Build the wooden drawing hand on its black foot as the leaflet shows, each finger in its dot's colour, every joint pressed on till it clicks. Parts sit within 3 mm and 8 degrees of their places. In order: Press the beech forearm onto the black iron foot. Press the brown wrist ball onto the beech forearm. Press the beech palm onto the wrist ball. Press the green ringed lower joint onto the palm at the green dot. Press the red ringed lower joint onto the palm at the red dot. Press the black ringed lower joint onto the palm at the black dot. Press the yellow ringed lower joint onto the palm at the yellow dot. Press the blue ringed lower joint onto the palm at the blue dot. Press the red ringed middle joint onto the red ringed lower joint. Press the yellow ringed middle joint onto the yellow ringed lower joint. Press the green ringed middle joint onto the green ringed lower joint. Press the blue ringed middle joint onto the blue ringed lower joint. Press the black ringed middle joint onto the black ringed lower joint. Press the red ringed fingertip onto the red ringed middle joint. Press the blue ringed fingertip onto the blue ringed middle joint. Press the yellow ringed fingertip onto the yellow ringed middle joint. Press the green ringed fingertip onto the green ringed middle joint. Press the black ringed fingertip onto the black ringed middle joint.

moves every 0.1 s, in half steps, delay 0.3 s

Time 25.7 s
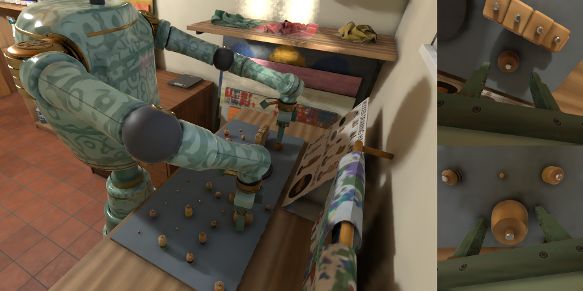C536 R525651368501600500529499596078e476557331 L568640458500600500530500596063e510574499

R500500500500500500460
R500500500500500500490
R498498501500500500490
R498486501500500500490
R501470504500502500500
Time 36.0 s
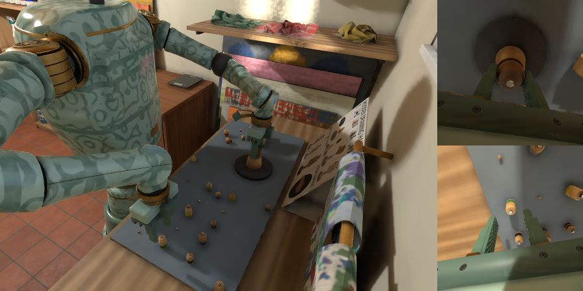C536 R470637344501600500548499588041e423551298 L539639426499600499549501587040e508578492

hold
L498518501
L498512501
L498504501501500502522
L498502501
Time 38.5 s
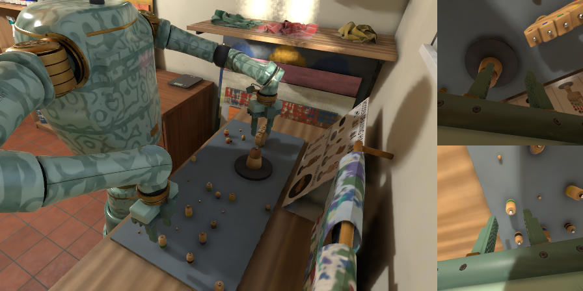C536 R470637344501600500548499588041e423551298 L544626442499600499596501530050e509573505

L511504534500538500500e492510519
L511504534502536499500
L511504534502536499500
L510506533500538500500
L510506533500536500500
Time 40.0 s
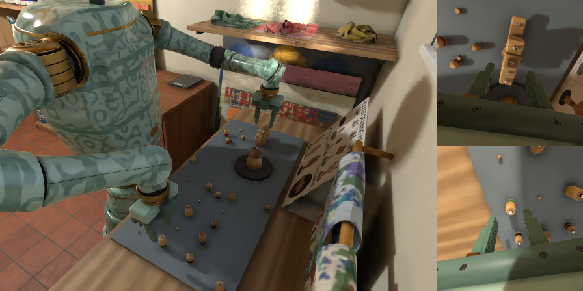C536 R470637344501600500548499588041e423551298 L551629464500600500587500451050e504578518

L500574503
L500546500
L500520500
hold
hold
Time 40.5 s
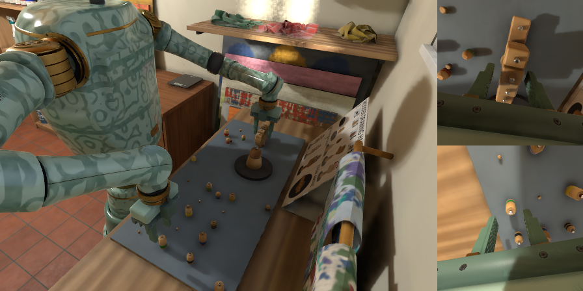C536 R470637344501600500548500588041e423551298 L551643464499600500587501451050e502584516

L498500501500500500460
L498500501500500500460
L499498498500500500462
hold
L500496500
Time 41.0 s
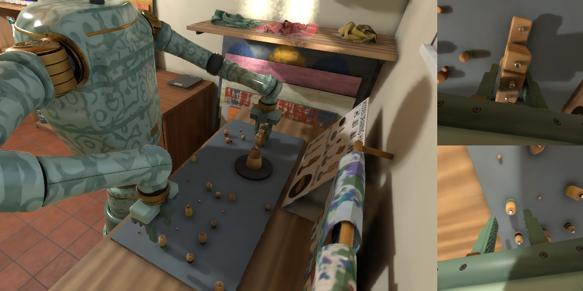C536 R470637344501600500548499588041e423551298 L551644464499600500587501451027e501585516

L500482500
L500466500500498500500
L499460498500490500500
L499462498500478500500
L498464497500470500500
L496464495500464500500
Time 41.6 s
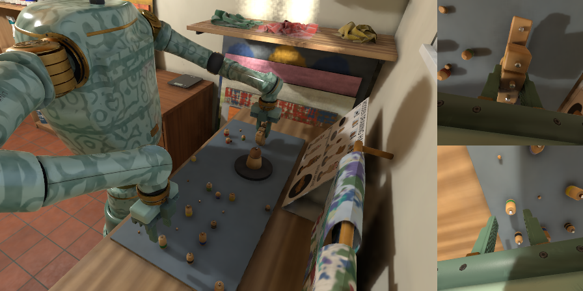C536 R470637344501600500548499588041e423551298 L551641464499600500587501451028e502584516

L497464492500462500500
L496464488500462500500
L496466485500464500500
L496468481500464500500
L494470479498464501500
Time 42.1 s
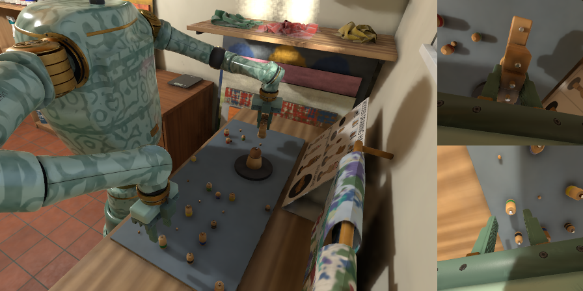C536 R470637344501600500548499588041e423551298 L551630462500600500598500482028e505577518

L493472478500464500500
L491474474500462500500
L491476472501462502500
L492478473500464503500
L491480472498464501500
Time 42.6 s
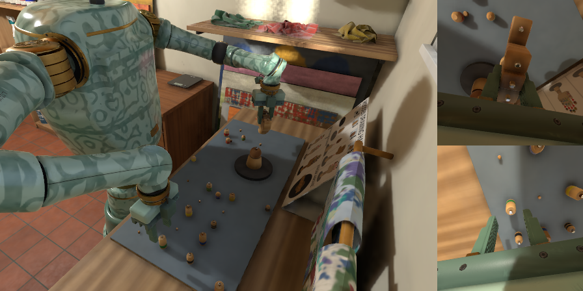C536 R470637344501600500548500588041e423551298 L549622457500600500599500517028e507572515

L492482469500464500500
L492484469500464500500
L492486469500462500500
L490486470500462500500e508492477
L490486467500464500500
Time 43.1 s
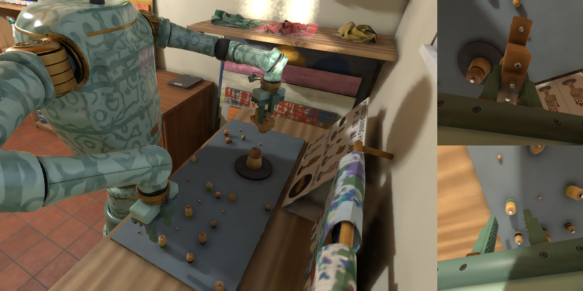C536 R470637344501600500548500588041e423551298 L547617449499600500588501547028e510568511

L490488467500464500500
L492490469500466500500
L491490472500468500500
L493492478500474500500
L494494485500482500500
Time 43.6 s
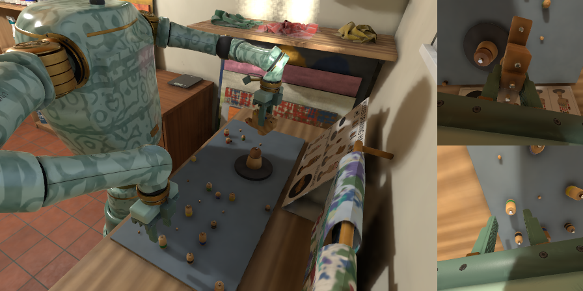C536 R470637344501600500548500588041e422551298 L545614440499600500566501575028e512564504

L497496492500490500500
hold
hold
R498536501501500502500 L486506478
R500570503 L474512459
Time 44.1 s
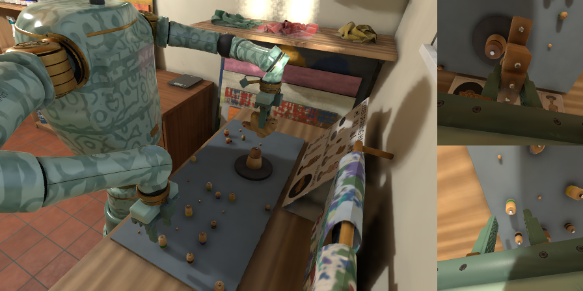C536 R470637344501600500548499588041e422551298 L544613435499600500549500587028e513562500

R498566501 L476518458499500498500
R500540500 L482520469497500500500
R498518501 L489522486
L496524498
L498524501
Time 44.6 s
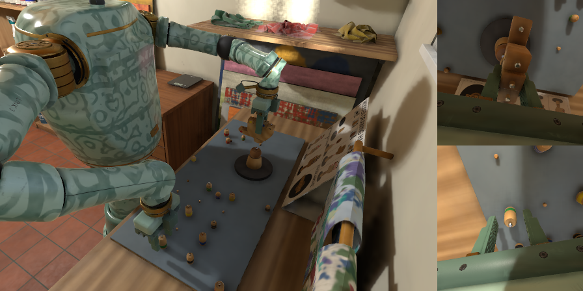C536 R470648344500600500548500588041e428555299 L540616428499600500549500587028e513563496

L500524500
L500524500
L498522501
L498524501
hold
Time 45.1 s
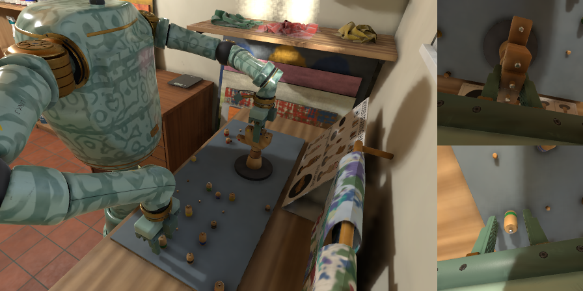C536 R470650344501600500548499588041e428555299 L539623427499600500549501587028e512567494

hold
hold
hold
R503500500
hold
R506500501
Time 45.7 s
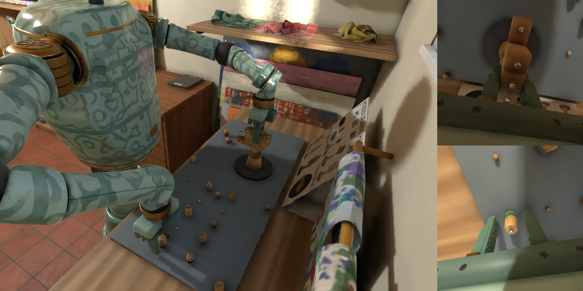C536 R470650344501600500548499588041e429556299 L539623427500600500549501587028e512568494

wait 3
L500512500
L500506500500500500522
L500504500
hold
hold
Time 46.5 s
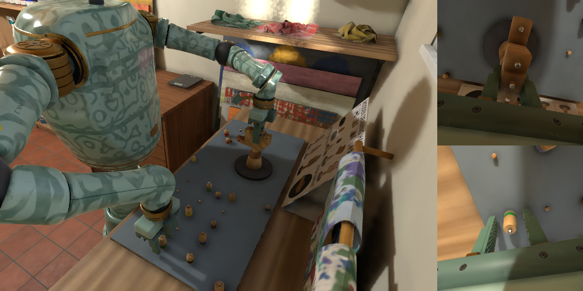C536 R470650344501600500548499588041e429556299 L539623427499600500549500587028e512568494

hold
hold
hold
Le496514498
Le491532494
Le487540492
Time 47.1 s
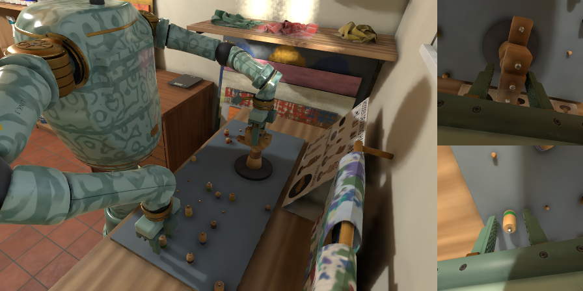C536 R470650344501600500548499588041e429556299 L539623426499600500549501587050e512568494

Le486542491
Le488534491
hold
hold
hold
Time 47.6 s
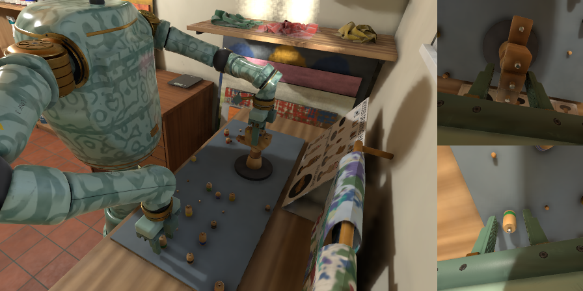C536 R470650344501600500548499588041e429556299 L539623426499600499549501587050e509575493

R500500500500502500460 L498484501
L498466501
L500444500
L501428504
L504424522
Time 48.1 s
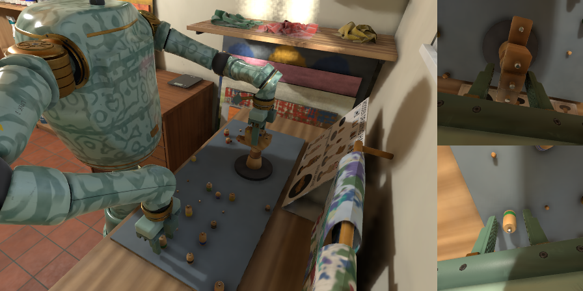C536 R471650344500600500549499587019e429556299 L539621427500600500549501587050e509575492

L507434545
L503470570e499488561
R498496501 L496510588500500503492
R500482503 L484536592
R502464503 L473544588
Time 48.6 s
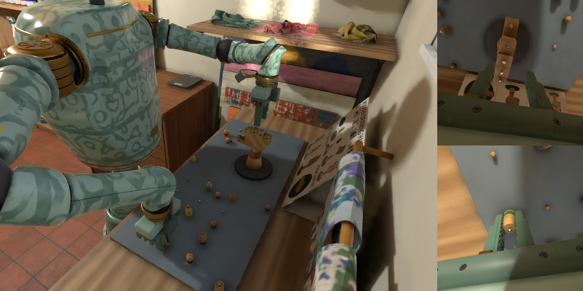C536 R470650344500600501549499587018e429556299 L540604433500600499549500587050e512565501

R516444511 L467550582
R530430520 L462552579e459540576
R549428535 L458556577
R565434549 L456558571
R573440557e591466531 L453560568
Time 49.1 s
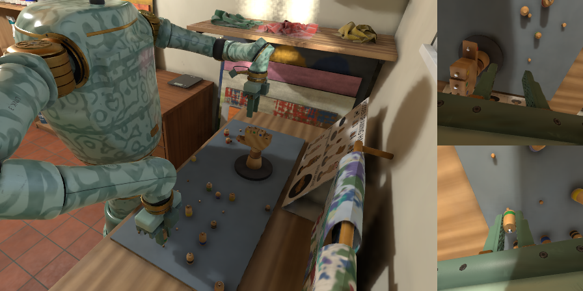C536 R473641345501600501549499587018e429552299 L534614456499600499549501587042e504574524

R574446562e593468540 L451560565503500500500
R575452566e585480543 L452560556
R575456569e582484549 L458558547
R573462570e579482555 L470552533
R571464574 L482540519
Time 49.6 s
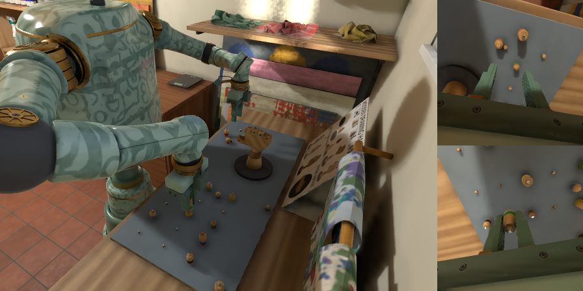C536 R489625358500600500549500587018e446545305 L522628473499600500549501587042e492580539

R571464577 L490522507
R569466578 L498506501
R569468581 L500500500
R565470583
R562472586
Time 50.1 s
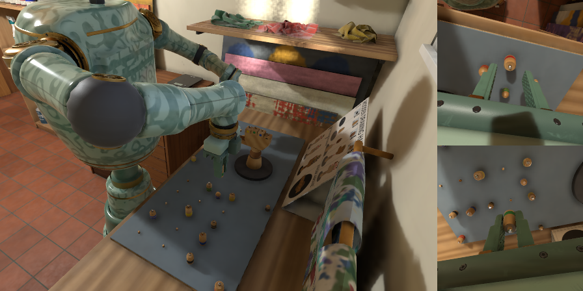C536 R510614380500600500549500587018e471540326 L515641481499600500549500587042e483584545

R559472588
R556472591
R553474590
R546478588
R538480584
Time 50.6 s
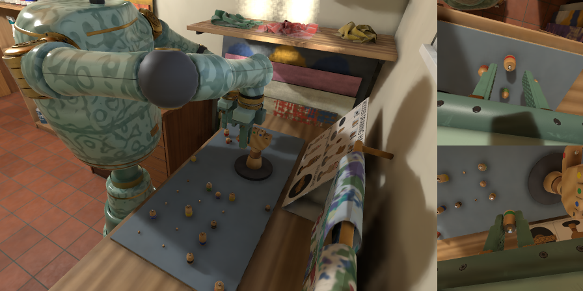C536 R526606402499600500549500587018e483538345 L515641481499600500549500587042e483584545

R528484567500498497500
R518490547
R509494526
hold
hold
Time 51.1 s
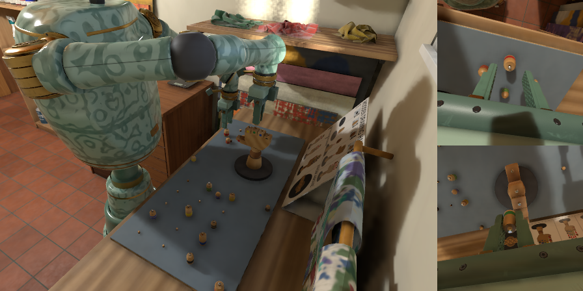C536 R537601425500600500549500587018e489537371 L515641481499600500549500587042e483584545

hold
hold
hold
R497500500
R496500498
